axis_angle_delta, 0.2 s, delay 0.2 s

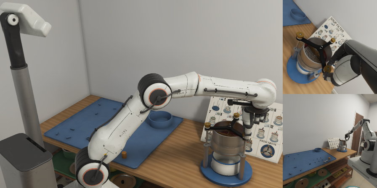R 697 -261 273, -1 0 -100, 83 55 -1, 11, tips 22 42 177, 22 85 178, 9 64 89, -15 61 80, -32 59 72. Base. Camera -442 -795 1036, 63 65 -42, 71 -71 -4

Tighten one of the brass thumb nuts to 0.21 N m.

position: 0.0 0.0 0.0; gripper: 1.4; thumb: -1.3 -0.1 0.0; index: 1.2 0.1 0.0; middle: 0.0 -0.1 0.5; ring: 0.0 -0.2 0.5; little: 0.1 -0.1 0.3
base: 0.0 0.0 0.0
